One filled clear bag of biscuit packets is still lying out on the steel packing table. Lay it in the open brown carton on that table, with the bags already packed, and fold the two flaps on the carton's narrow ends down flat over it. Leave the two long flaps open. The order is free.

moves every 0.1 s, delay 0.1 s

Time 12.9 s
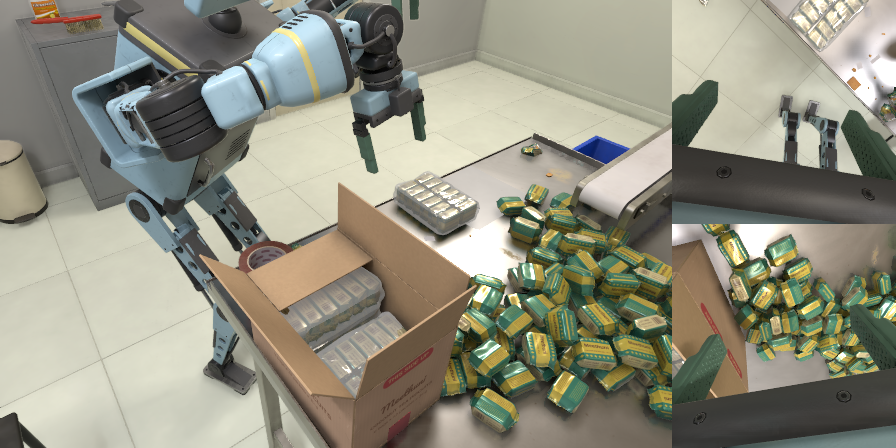C539 R525603434526597498574481565110e446571400 L538579541514599493459499409110e518564611

R520519556502499498500e528504524
R519519556502499497500e528503527
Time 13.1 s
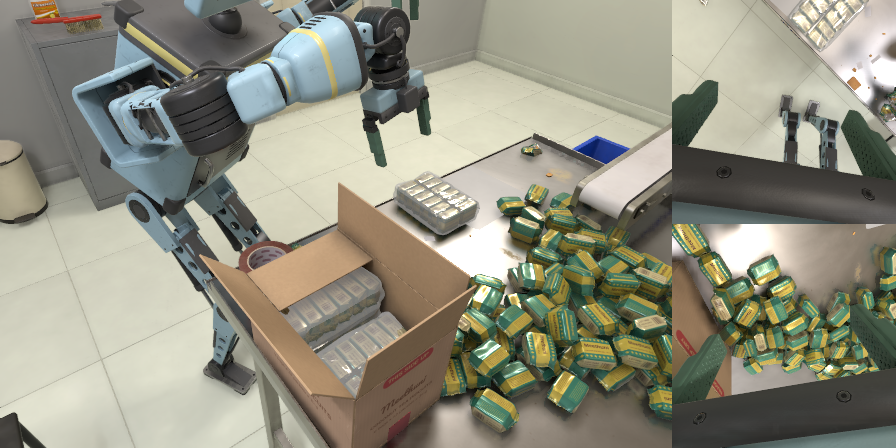C539 R530607446527596500573479565110e452572405 L538579541514599493459499409110e518564610

R519520555502499497500
R519520555
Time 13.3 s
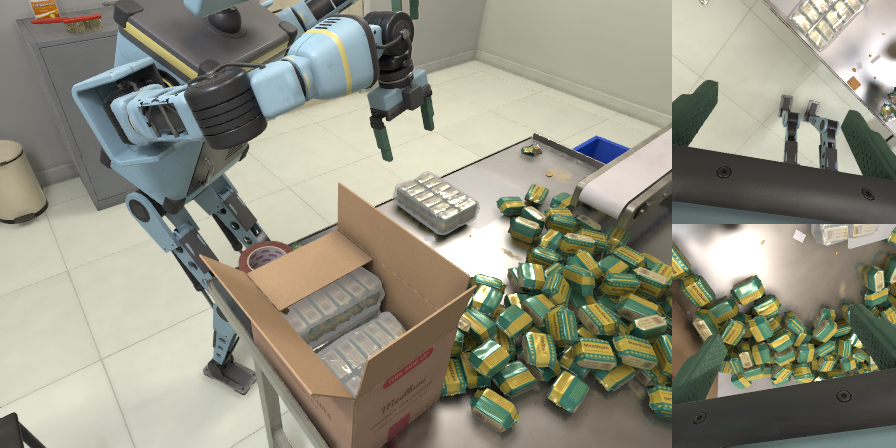C539 R534611459529596502572477565110e459573411 L538579541514599493459499409110e518564611

R520520554501499498500
R520524549501499498500e524509535
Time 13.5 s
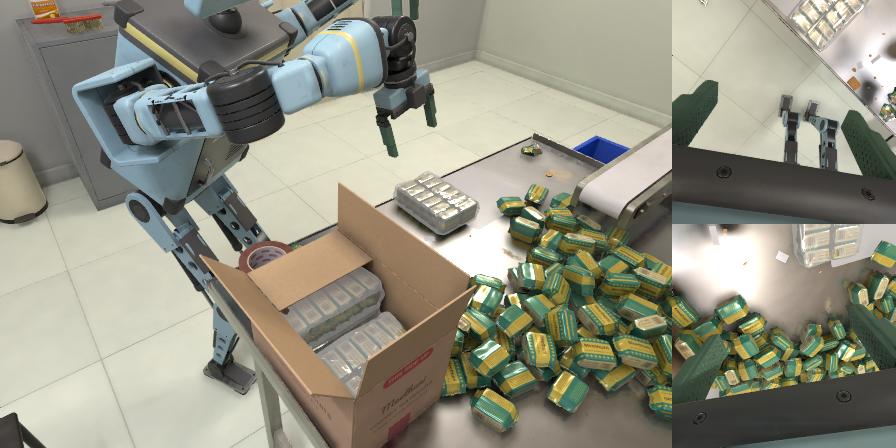C539 R538616471530595503572476565110e465575418 L538579541514599493459499409110e518564610

R521528541501499498500e522512534
R523533532e520517532
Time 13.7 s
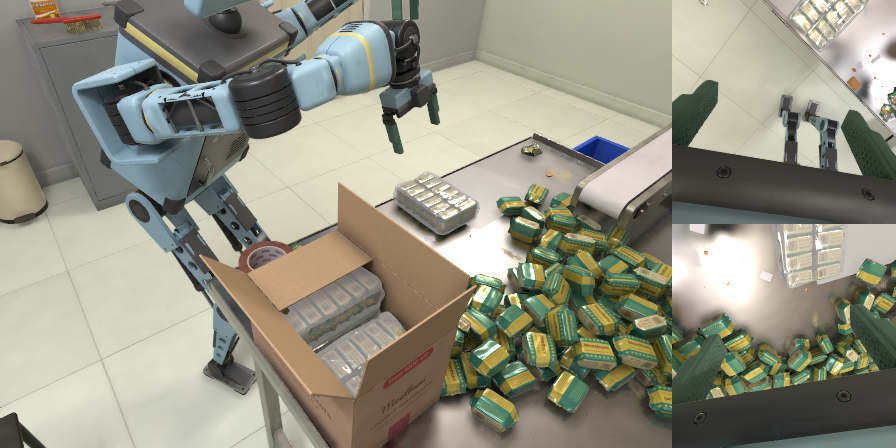C539 R542621482531595504571475566110e470577426 L538579541514599493459499409110e518564610

R524537525
R522535518500500500500
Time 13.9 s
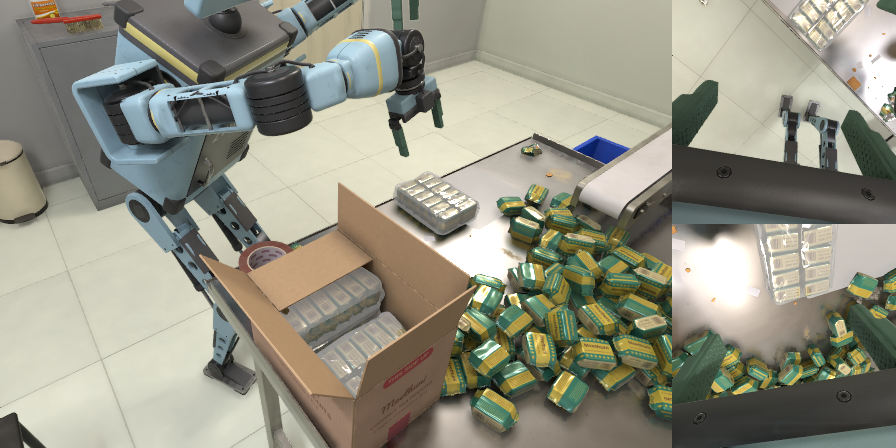C539 R547628489531595504571474566110e475580434 L538579541514599493459499409110e518564611

R518531513
R513522508
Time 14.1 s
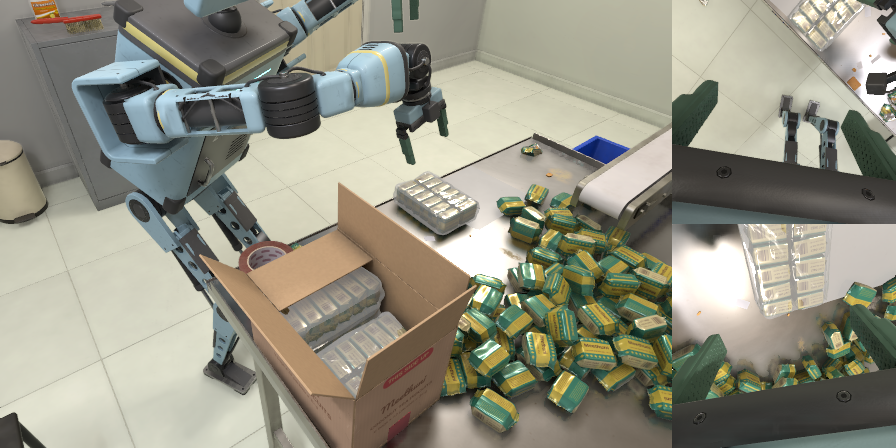C539 R552636494531595504571474566110e478585440 L538579541514599493459499409110e518564611

R508513505500500500500
R504506503
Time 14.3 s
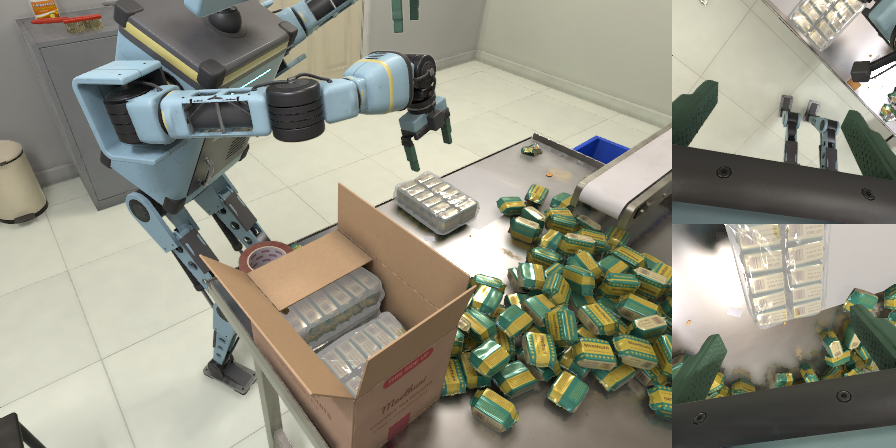C539 R555641496531595504571474566110e479589444 L538579541514599493459499409110e518564611

hold
hold
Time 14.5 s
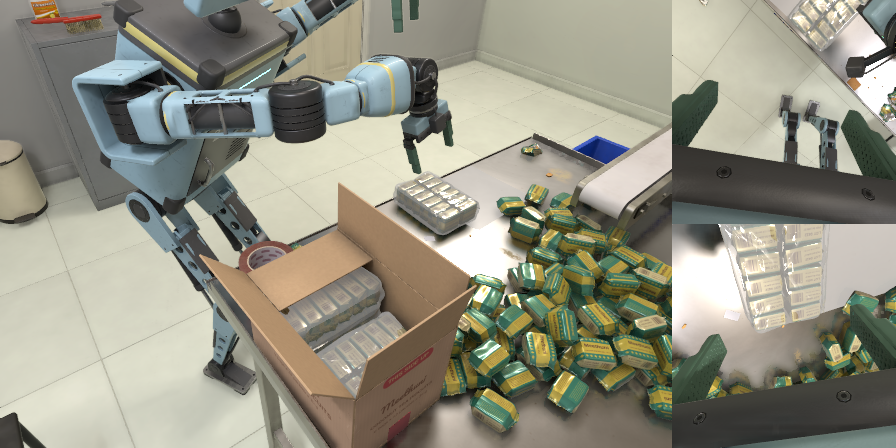C539 R556642497531595504571474566110e480590445 L538579541514599493459499409110e518564611

R500500499
hold
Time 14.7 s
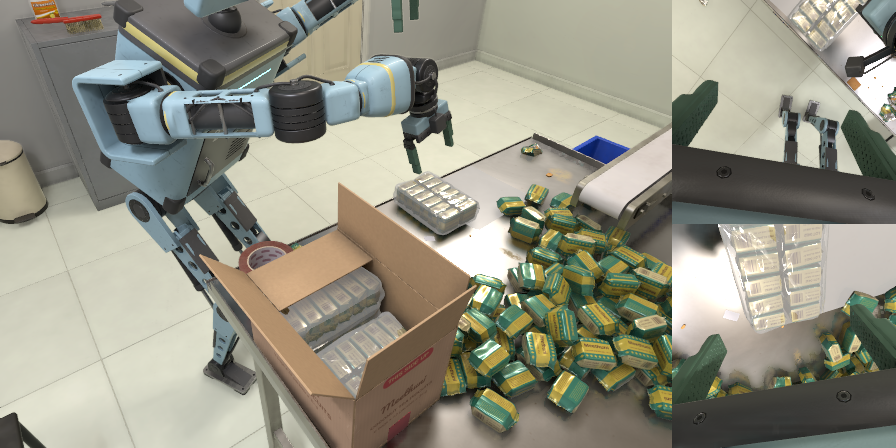C539 R556642497531595504571474566110e480590445 L538579541514599493459499409110e518564611

hold
R501504501500499500500
